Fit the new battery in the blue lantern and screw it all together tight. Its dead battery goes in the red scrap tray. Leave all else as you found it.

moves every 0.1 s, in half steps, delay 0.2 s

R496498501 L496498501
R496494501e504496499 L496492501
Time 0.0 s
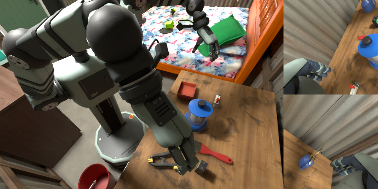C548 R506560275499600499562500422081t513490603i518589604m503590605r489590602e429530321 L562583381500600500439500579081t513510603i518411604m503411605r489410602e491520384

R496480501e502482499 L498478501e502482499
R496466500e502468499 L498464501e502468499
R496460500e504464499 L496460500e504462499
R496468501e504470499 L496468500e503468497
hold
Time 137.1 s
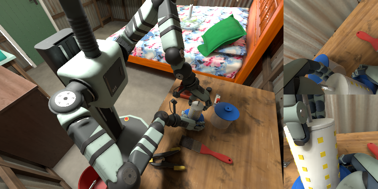C548 R552649338556557560573500432081t514478598i519591603m504595603r490593601e476603265 L552623338500600501414499550049t513491605i519430605m505430605r492463547e517529398

Ri497477504m501483503r502489503 L499504498499616503500i500510499m501510498
L499502498499616503500t501476496m501509498
L499502498499616503500
Rr501488503 L500502500498614501500i499508500m500508499
L498502501498614501500t500476496
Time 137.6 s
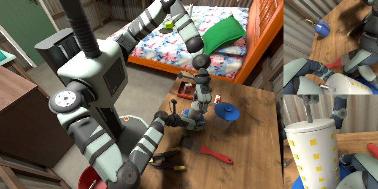C548 R552649338556557560573500432081t514478598i519591603m504595603r490593601e476603265 L553623338500600501499499600049t514492605i520430605m506431605r492463547e527537417

L500500500499614503500
L500500500501616502500
L500500500500616500500
L500500500500606500500t498478496i499511499m500510498
L498500501501568502500
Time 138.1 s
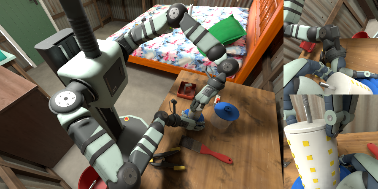C548 R552649338556557560573500432081t515478598i519591603m504595603r490593601e476603265 L553624338500600500579500561049t515491604i520429606m506430605r492463547e531546402

L498500501500528500500
hold
hold
L500500500500498500500t498484498i499509500m500508499
L500500500500496500500t499495500i500503500m500503500
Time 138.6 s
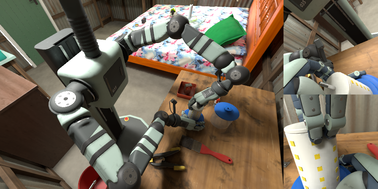C548 R552649338556557560573500432081t515478598i519591603m504595603r490593601e477603265 L553624338500600500599500514049t514490604i520428606m506429605r492463547e530553390

Lt500501500i500499500m500499500
hold
Li499499500
L498500501500492500500t500501500m500499500
Ri498477504r502487503 L497500503500454500500t500503500i500498500m500497500
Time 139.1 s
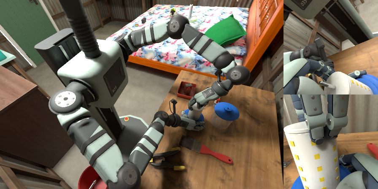C548 R552649338556557560573500432081t515478598i519591603m504595603r490593601e476603265 L553624338500600500599500516053t514492604i520426606m506427605r492463547e531553390

L497498503499414498500t500509500i500494500m500494500r500501502
L497498503499392498500t499510500i500493500m500494500r500502505
L496498501499388498500t499506500i500496500m500497500r500502505e497462591
L496500501499388498500t499501500r500502505
L496500501499390498500i500502500r500501504
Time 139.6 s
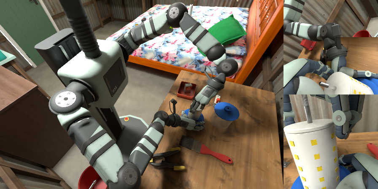C548 R552649338556557560573500432081t515478598i519591603m504594603r491592601e477603265 L553624338500600500577499563065t514499605i520421606m506422606r492465549e531546402

L498500501499390498500
L500500500499388498500r500500502
L499498498499388498500
L497498499501388497500e475468460
L499498498500388496500
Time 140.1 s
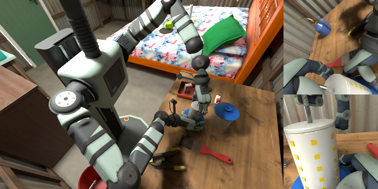C548 R552649338556557560573500432081t515478598i519591603m504594603r491592601e476603265 L553624338499600500476500597067t513501605i520421606m506421605r492467555e527537417

L500496500500388496500
L500496500499388496500
L501496497499386496500
L499498498499386498500
L497498497499394498500
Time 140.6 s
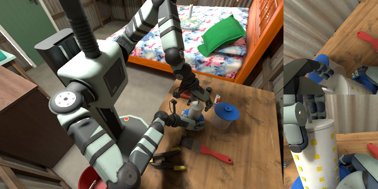C548 R552649338556557560573500432081t515478598i519591603m504594603r491592601e476603265 L552624337500600500405500531067t513501605i520422606m506421605r492467555e517529398

L496498500499432498500
L496500500500472500500
hold
hold
hold
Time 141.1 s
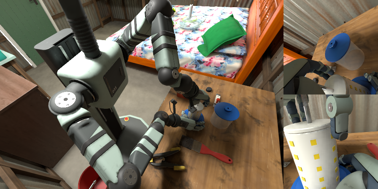C548 R552649338556557560573500432081t515478598i519590603m504594603r491592601e477603265 L552624337501600500404500470067t513501605i520422606m506421605r492466555e510534378

hold
L499500503
L500500504
hold
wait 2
Lt500497500i500502500m500503500
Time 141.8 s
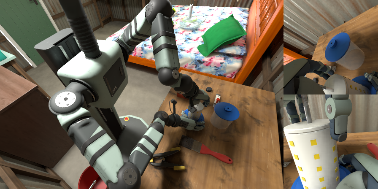C548 R552649338556557560573500432081t515478598i519590603m504594603r491592601e477603265 L552624337500600500404500470067t513501605i520422606m506421605r492466555e510534378

Lt500495500i500504500m500505500
hold
Lt499496500i500504500m500505500
Lt499496500i500504500m500505500
Lt500496500m500505500
Lt500496500i500504500m499500500
Lt500496500i500504500m500499500
Lt500501500i501500500
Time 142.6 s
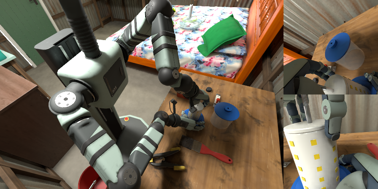C548 R552649338556557560573500432081t515478598i519590603m504594603r491592601e477603265 L552624337500600500404500470053t513493605i520428606m506428606r492466555e510534378

Ri497476504r501488503 Lt500494500i500502500m500505499r500500499
Lt501486499i499506500m500509499r500500498
Lt501479497i499510499m500511498r500500497
L499500503500526500500e515496522
L501500502501570502500t501480497i499511499m500512498r500500498
L501502504501600502500r500500498
L500502506499612503500t501479497r500500498
L500502504499614503500i500509499m500510498r500500498
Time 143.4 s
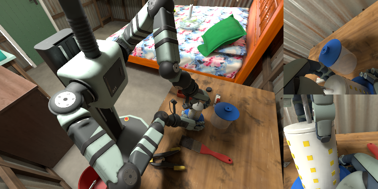C548 R552649338556557560573500432081t515478598i519590603m504594603r490592601e477603265 L552624337500600501400500503049t513491605i519431605m505429605r492466552e513532384

L501504502499614503500
L501504502499614503500r500500498
L503504501499614503500
L503504501499614503500
L503502501498614501500m500508499r500499499
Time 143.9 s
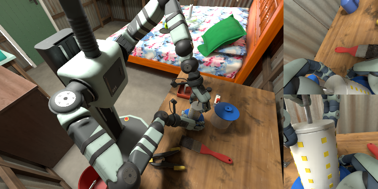C548 R552649338556557560573500432081t515478598i519590603m504594603r490592601e476603265 L552624337500600500450500587049t514492605i520432605m505430605r492466549e523533412

L504502500498614501500
L504502500501614502500t497477496i499507499
L504502499501614502500
L504502499501614502500i499508499r500499499
L504502499500614500500
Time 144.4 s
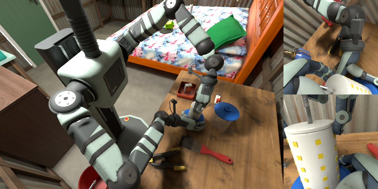C548 R553649338556557560573500432081t515478598i519591603m504594603r490592601e476603265 L552624338500600500548500588049t516492605i520431605m506430605r492465548e529541413

L504500499500614500500
L501500497501590502500t495479496i499510499m499510498r500499500
L499500498501546502500
hold
hold
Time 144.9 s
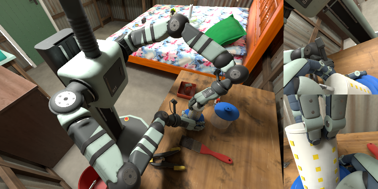C548 R553649338556557560573500432081t516478598i519591603m504594603r490592601e476603265 L553624338500600500599500516049t515490604i521430605m506429605r492464547e531553391

Rt491519506i498475504r502488503
L499500496501498497500t498490499i499506500m500506499
L499500496501496497500t501500500i500501500m500501500
Lt500501500i500499500m500499500
L501500497500498500500
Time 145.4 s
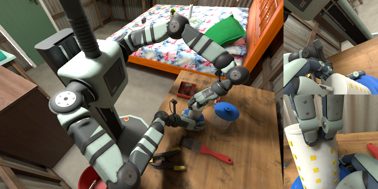C548 R553649338556557560573500432081t515477597i519590603m504594604r490592602e476603265 L553624338500600500599500514049t514491604i521429605m506428605r492464547e531553390

L500500500500498500500t499501500i499500500m500499500
Lt499501500i499500500
L499498503500474500500t499505500i499496500m500495500
L498500501502432499500t498509500i499492500m500492500r500501504
L497500503501400497500t498507500m499494500
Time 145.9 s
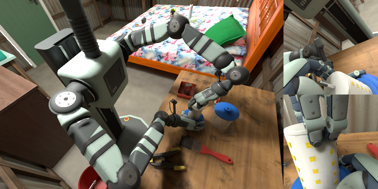C548 R553649338556557560573500432081t514477597i519590604m504594604r491592602e476603265 L553624338500600500598500517054t515493604i521426605m506426605r492464547e531553390

L497500503499390498500i499498500m499498500r500501504e500460592
L496498501499388498500i500501500m500501500r500501504
L498500501499388498500i500502500m500502500r500501504
L497500499499390498500
L498500501499390498500e484476538
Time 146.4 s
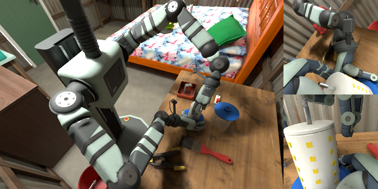C548 R553649338556557560573500432081t514477597i519590604m504594604r491592602e476603265 L553624338500600501545499589068t513500604i520420605m505420605r492466553e530543409

L498498501499388498500
L500498500500388496500
L499498498500388496500
L499496498499388496500
L500496500499386498500e464482390
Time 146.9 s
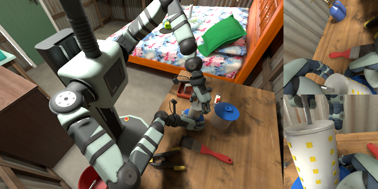C548 R552649338556557560573500432081t514477597i519590604m504594604r491592602e476603265 L553625338500600501448499586067t513501604i520421605m505421605r492466555e525535416

L500496500499386498500
L499498498499386498500
L499498498501386497500
L496498500501410497500
L493500498499454498500
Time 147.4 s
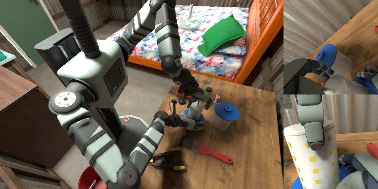C548 R552649338556557560573500432081t514477597i519590604m504594604r491592602e476603265 L553624337500600500400500500067t513501604i520421605m505421605r492466555e515531389

hold
hold
Lt500498500i500503500m500502500
Lt500495500i500506500m500505500
Lt500495500i500506500m500505500
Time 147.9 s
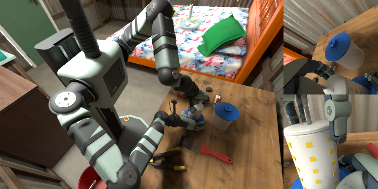C548 R552649338556557560573500432081t514477597i519590604m504594604r491592602e476603265 L552624337501600500405500470067t513501604i520421605m505421605r492466555e511535378

Lt500495500i500506500m500505500
Lt500495500i500506500m500505500
Lt500495500i500506500m500501500
Rt493519506i497477503r501488503 Lt500495500i500500501m500499500
Lt499500500i500501500m500501500
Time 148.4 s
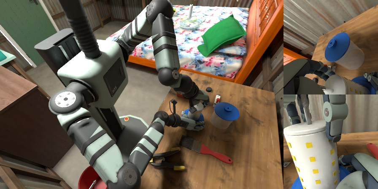C548 R552649338556557560573500432081t514477597i519590604m504594604r491592602e476603265 L552624337501600500404500470054t513494604i520429605m505427605r492466555e511535378

Lt500489499i499507499m500507499
Lt501478497i499514499m500513498r500500497
L499498503500508500500t503469493i498518498m500517497
L501500504501546502500
L501500504501588502500t502468492i498518497m500517496r500500498e532476582
L500502506501608502500r500500498
L501504504499614503500i499517497r500500498
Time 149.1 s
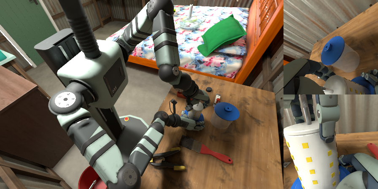C548 R552649338556557560574500432081t515477597i519589604m504594604r491592602e477603265 L552624337500600501400500492048t513491605i520432605m505430605r492466552e512533381

L501504504499614503500
L501504504499614503500i499515497m500514497r500500498
L501504504499614503500
L503504503499616503500
L504504500498616501500r500499499
